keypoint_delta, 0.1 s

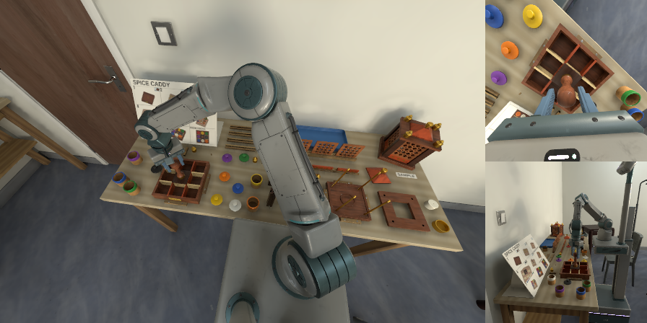R -272 600 385, 0 100 1, -81 1 -58, 46. Base. Head 9 56. Camera 738, 0 83 56, 100 0 0

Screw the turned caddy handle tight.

R500500501477501518521500479
